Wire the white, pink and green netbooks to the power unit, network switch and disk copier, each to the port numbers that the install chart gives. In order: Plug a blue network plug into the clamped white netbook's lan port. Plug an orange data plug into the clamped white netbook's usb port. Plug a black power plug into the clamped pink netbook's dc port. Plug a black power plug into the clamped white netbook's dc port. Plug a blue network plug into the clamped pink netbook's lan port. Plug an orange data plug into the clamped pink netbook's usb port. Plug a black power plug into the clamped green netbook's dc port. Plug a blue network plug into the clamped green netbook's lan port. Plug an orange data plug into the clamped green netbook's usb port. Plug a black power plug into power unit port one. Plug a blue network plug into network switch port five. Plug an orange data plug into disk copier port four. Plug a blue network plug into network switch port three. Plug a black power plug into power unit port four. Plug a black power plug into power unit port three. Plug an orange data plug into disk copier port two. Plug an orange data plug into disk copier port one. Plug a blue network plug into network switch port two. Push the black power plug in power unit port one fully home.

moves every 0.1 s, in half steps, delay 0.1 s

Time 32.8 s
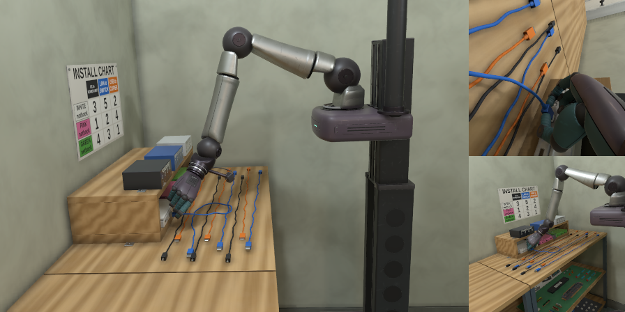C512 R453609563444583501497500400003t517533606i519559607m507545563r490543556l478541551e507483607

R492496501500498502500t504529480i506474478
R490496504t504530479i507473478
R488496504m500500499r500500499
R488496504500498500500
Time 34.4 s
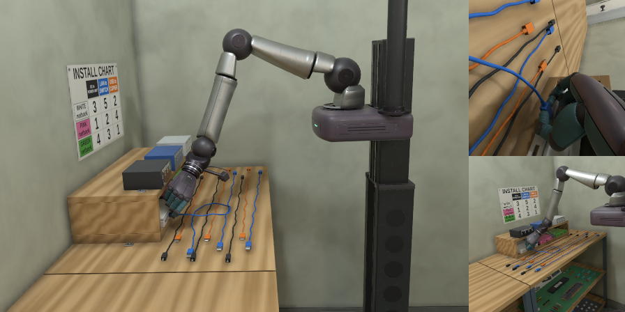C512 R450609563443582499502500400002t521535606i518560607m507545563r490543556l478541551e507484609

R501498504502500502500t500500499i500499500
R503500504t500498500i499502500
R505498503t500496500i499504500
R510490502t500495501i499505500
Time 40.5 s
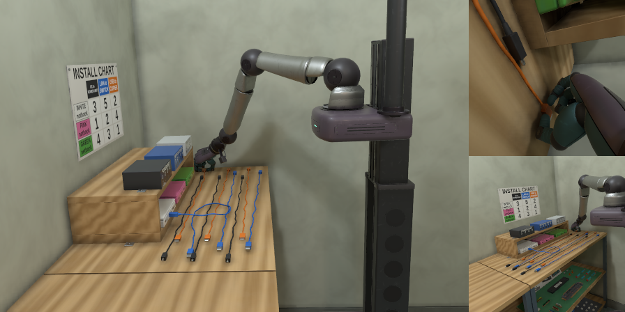C512 R465617725499582558400501497006t518532607i518563608m507543574r490540566l479539559e522499660

Ri501495500
Rt500499499i500499499
Rt501504497i501495497m500500498r500500498l500500498
Rt501509495i502491495m500500497r500500497l501500497
R504500499t501511495i502490495m500500497
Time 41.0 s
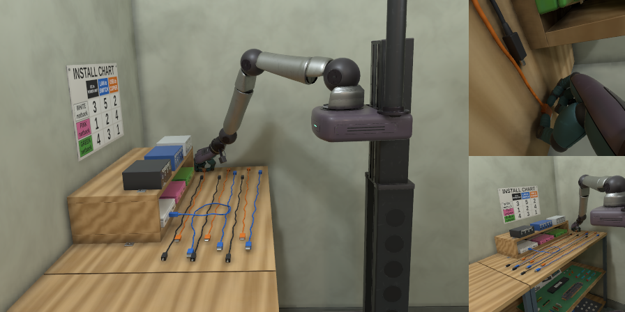C512 R465618725499582558400501497005t518532606i518561607m507543574r490540566l478539559e522499660

Rt501511495i502488495m500500497r500500497l501501497
R504494499m500500497r500500497
R504482499t501511495m500500497l500500498
R510470496i502488494m500500497r500500497l500500498
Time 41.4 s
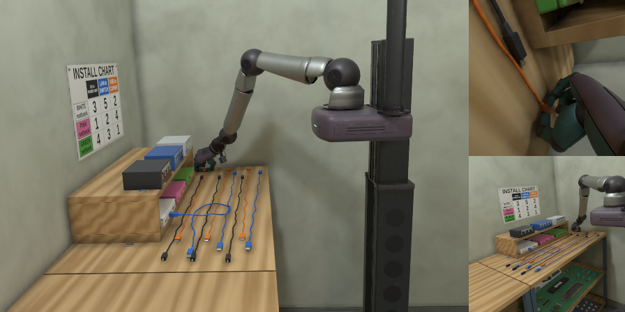C512 R465617725499582558400501497003t518533606i519560608m507543569r490540561l479540555e522499660

R519458491t500508496i501492495m500500497l500500498
R537464476t500504498i500495497m500500497r500501497l500501498
R554476457i501495497m500500497l500501498
R554488429500498500500m500501498r499501498
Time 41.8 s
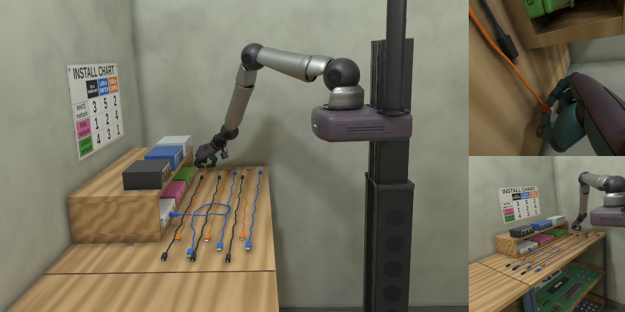C512 R468612723499582558400501497003t518533606i518560608m507543566r490541558l479540553e523493659

R535494399500494500500m500501498l500501499
R516488384500486500500t500506497i501493496m500501499r499501499
R511480387500474500500t501507497i501492496m500501499
R516470406500462500500t501506498i501493497r500502499
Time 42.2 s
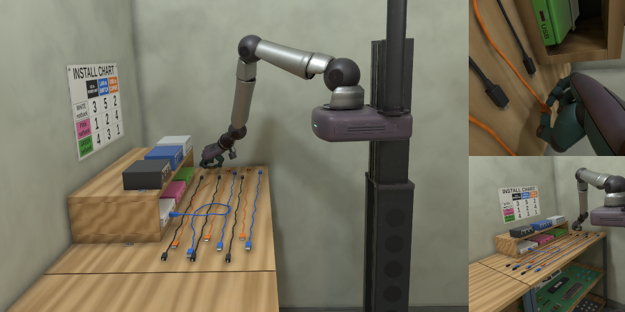C512 R475611709497582558400500494004t518533606i518560608m507544563r490542557l478542551e519486651

R521466424500456500500t501507497i502492496
R522464436498452498500t501508496i502491495
R521466440498452498500t501510495i502490494
R519466440498452498500t501511495i502489494e538460522
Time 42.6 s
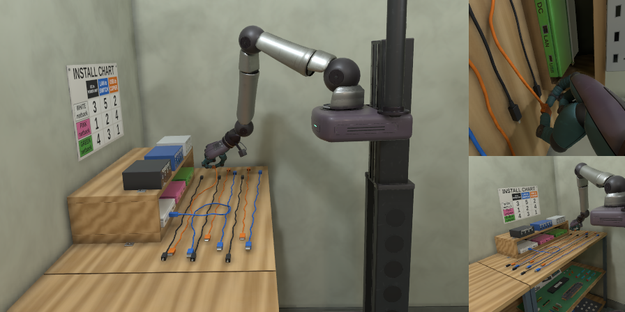C512 R477606695484581556404501471004t518533606i519560608m507545562r490543556l478542551e522478650

R520468436498452500500t501512494i502489493
R517468427498452500500t501513494i502487493
R515472413498452500500
R509478399498454500500
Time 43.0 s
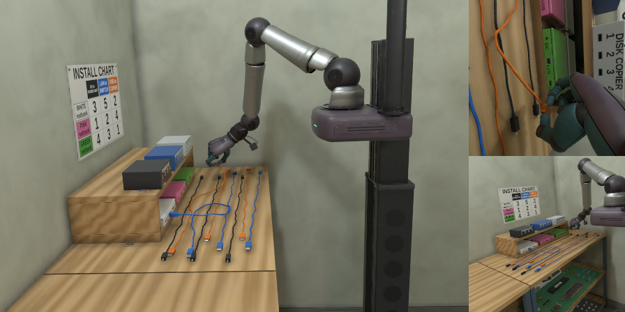C512 R480600684470582549416501446004t518533606i520560608m507545562r490543556l478542551e527472652

R502486384498458500500
R499494373498462500500
R493498365500466500500t501511495i499489493
R493500365500468500500t500507497i498492495
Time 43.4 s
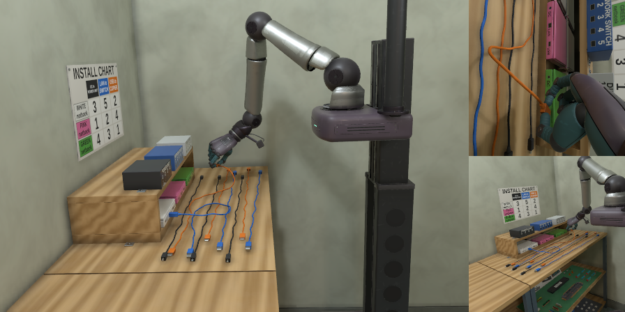C512 R480597662458582538434500425004t518533606i521559608m507545562r490543556l478542551e526467646

R492500368500470500500t501505498i499494497
R492500368498470498500
R492500368498470498500
R494500367498470500500
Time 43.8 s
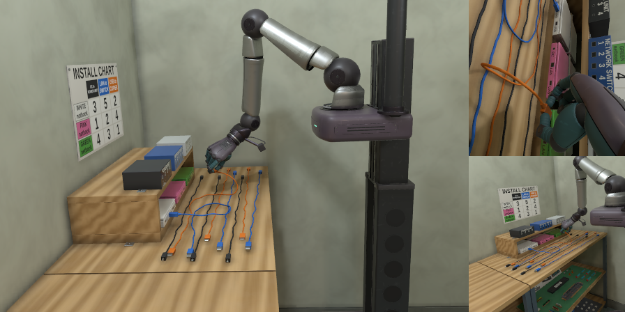C512 R478598642452582531446501416004t519533607i519559608m507545562r490543556l478542551e523466640

R494502367500468500500
R492502368500468500500
R491502366500468500500
R492500368498470500500
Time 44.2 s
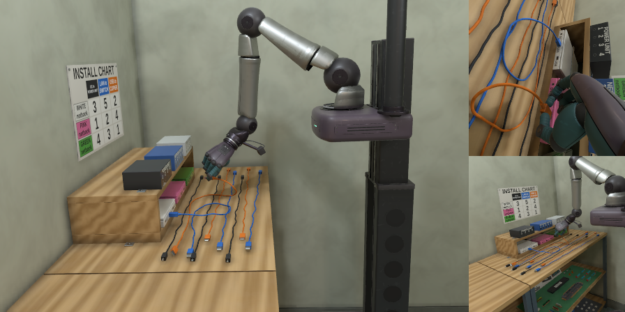C512 R476598620448582522462501407004t519533607i519559608m507545562r490543556l478542551e519466631

R492500368498470500500
R489504374498470500500
R482510383500472500500
R473518403500478500500
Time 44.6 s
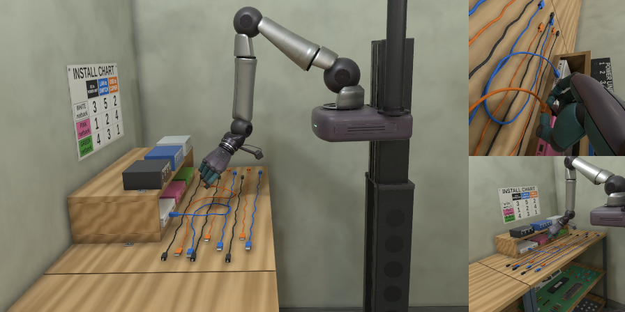C512 R474598597445582512479500402004t519533607i519559608m507545562r490543556l478542551e516466621

R464526425500482500500
R459532442498486500500
R456534454498488500500
R456532466498492500500
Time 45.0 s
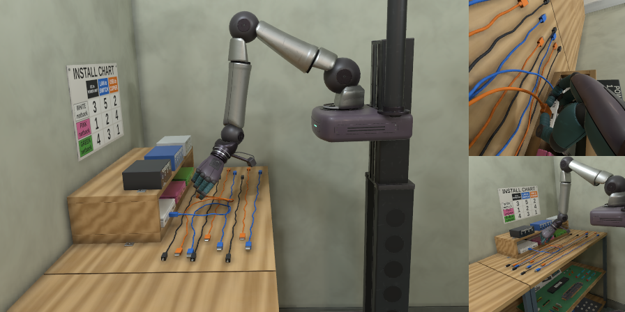C512 R469602582444583505491500400004t519533607i519559608m507545562r490543556l478542551e512471614

R456528474500494500500
R459520484500496500500
R465512493
R474506502
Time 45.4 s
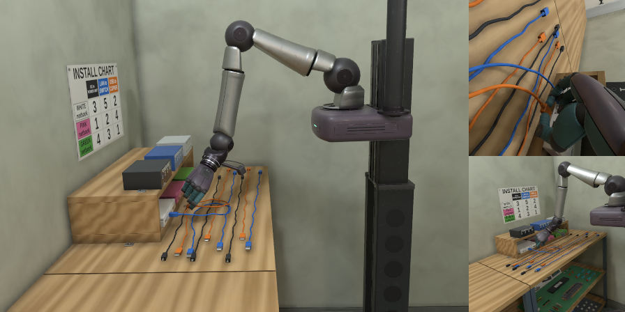C512 R461608576444583503495500400004t519533607i519559608m507545562r490543556l478542551e509478612

R486502504
hold
hold
hold
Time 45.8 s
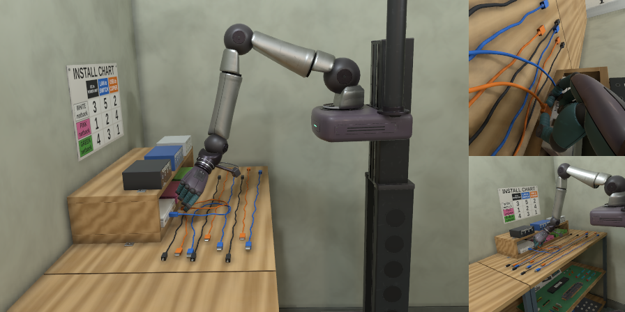C512 R458609576444583502496500400004t519533607i519559608m507545562r490543556l478542551e508480613

R496498501
R490496500
R486496500
R486496500
R488498502498500498500
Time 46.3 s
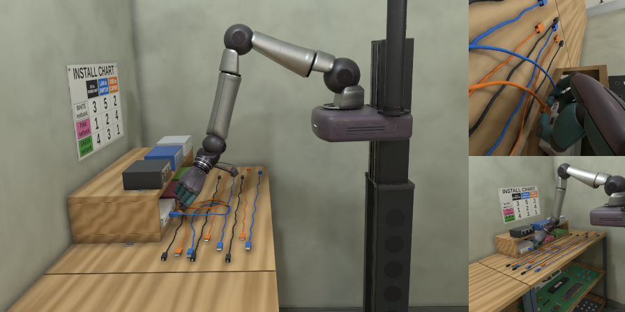C512 R456608576444583502496500400004t519533607i519559608m507545562r490543556l478542551e508480613

R490498502
R490498502
R492498501
R492498501
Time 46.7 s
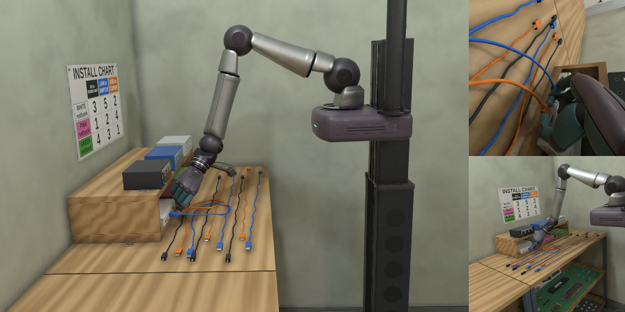C512 R454608576444583502496499400004t519533607i519559608m507545562r490543556l478542551e508481613

R492498501
R492498501i501493496
Rt499508497i501492495
Rt499509496i501491494
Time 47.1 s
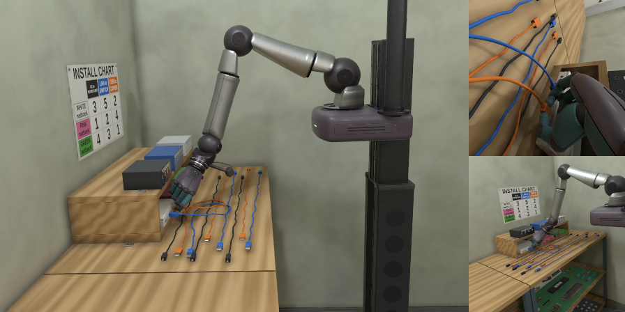C512 R453608576445583502496499400004t520533606i519559608m507545562r490543556l478542551e508481613

Rt499510495i501490494
Rt499512495i502489494
Rt500513494i503487493
Rt500518491i503483490m500500501
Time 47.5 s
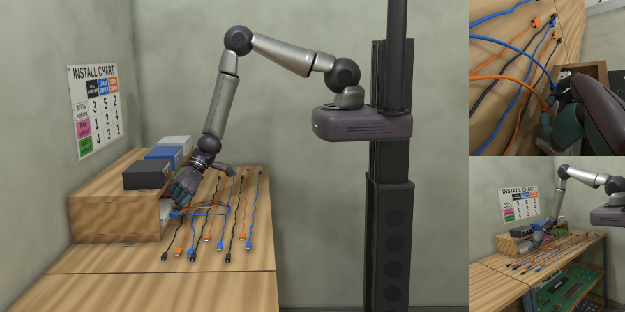C512 R453608576445583502496499400004t519533606i518559607m507545562r490543556l478542551e508481613

R496500501500498502500t502527483i505476481r500499501
R494500499t503530479i503473477
R490498500500496502500
R488496502t503531478r500501499
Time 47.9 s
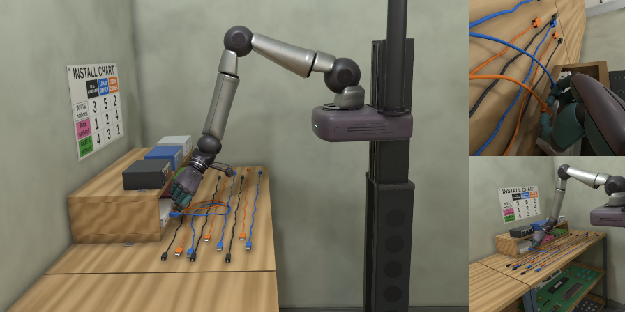C512 R453609576444583501497499400004t519533607i519559608m507545563r490542557l478542551e508481613

R486496502m500500499
R484496502500498500500
R482498503
R482498503500496500500
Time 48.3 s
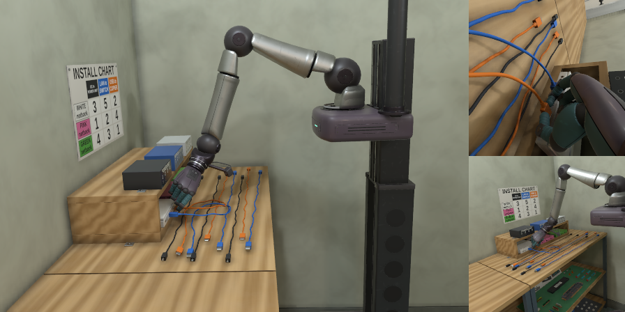C512 R452608576445583501498500400004t520534606i519560608m507545563r490543556l478542551e508481613

R480498503
R478498501498496502500
R478498501
R478498501
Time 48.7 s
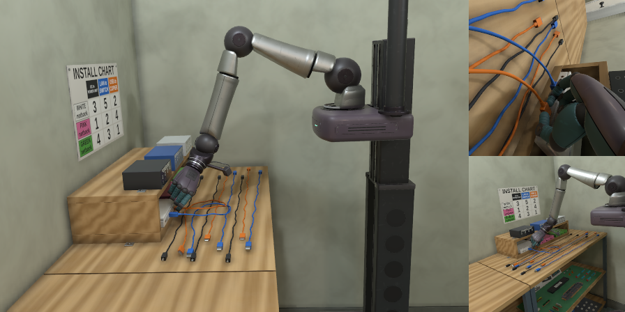C512 R451608577445583500500500400004t520534606i519560608m507545562r490543556l478542551e508482613

R484498500
hold
R482498501
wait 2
R492498501t502528480i506474480
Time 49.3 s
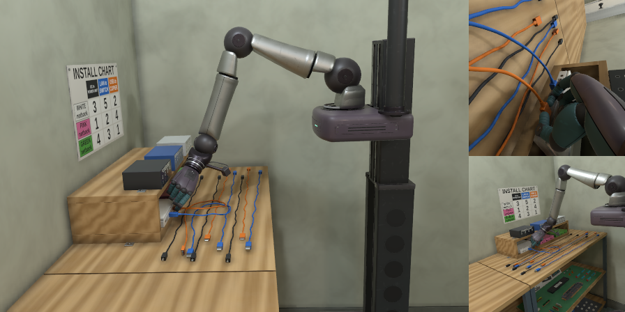C512 R451608577445583499501499400004t520534606i518560608m507545562r490543556l478542551e507482613

R500498500t500514493i502486493
R502498500t500499500i500500501e501498508
R502496502t500497500i500503500
R508488501500500500500t500495500i500505500
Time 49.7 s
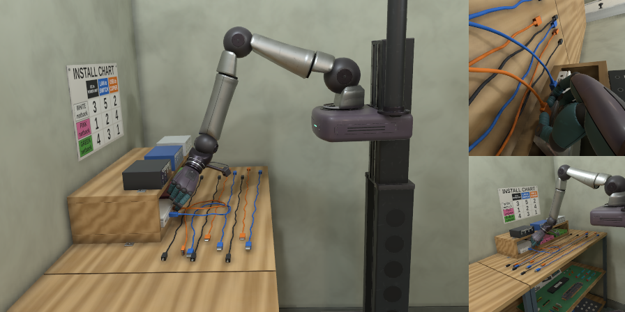C512 R451608576444583499500499400005t520533606i518560608m507545562r490543556l478542551e508482614

R518478501t500495501i500505500
R533468503t500498500i500503500m500499502r500499502l500499501
R548464511t498499500m500499507r500497503l501498503
R568462522500500502500m500498507r500497505l501498505
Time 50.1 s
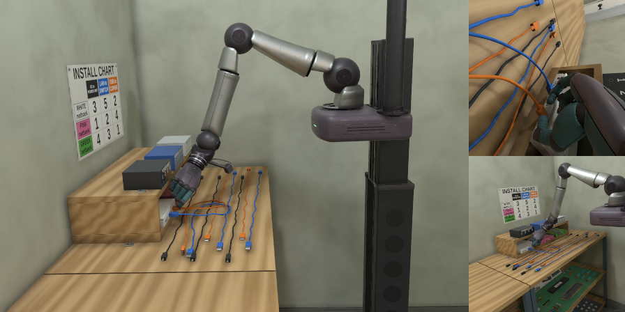C512 R454605577444583499500499400012t520528607i518565608m507544564r490542557l478541552e509479615

R585462538t498500500m500499507r500499506l500500504
R587464564501498504500m500500505l500499503
R577470591499498504500i499500500r500500504l500500502
R553482617499498506500m500500502l500500502
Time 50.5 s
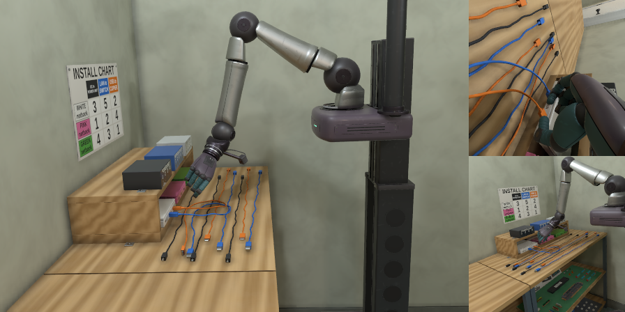C512 R467599584443582499501500400011t518528607i518565608m507543572r490541563l478539557e513470618

R531492633499498506500r500500502l500500502
R515498639501498506500
R510500640501498506500
R508502640501498508500l501500501
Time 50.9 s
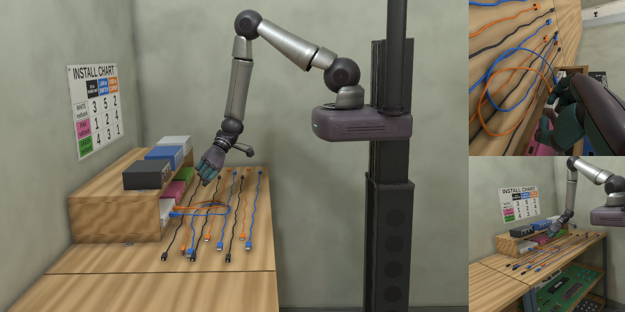C512 R472597605440580498502499400011t518528607i517565608m507543574r490540566l478539559e517468629

R508502640499498508500
R508502640499500508500
R508502640499500506500
R508502640501498506500
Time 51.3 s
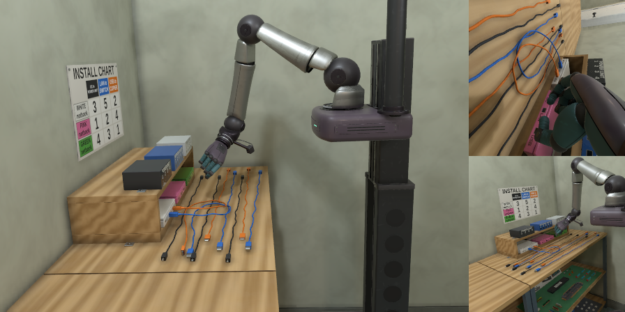C512 R472597629436577498503499400011t518528607i517565608m507543574r490540566l479539560e520471639

R508502640501498506500
R508500640501498508500
R508502640501500508500
R503504639501498508500
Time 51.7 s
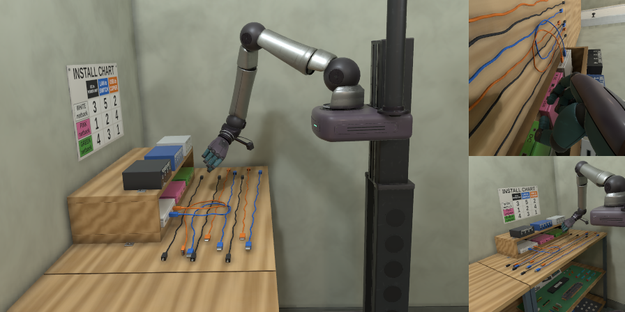C512 R473598653433574497504499400011t518528607i517565608m507543574r490540566l479539560e522476649

R497508636501498508500e522560565
R479520627
R465530615501500506500
R454538592
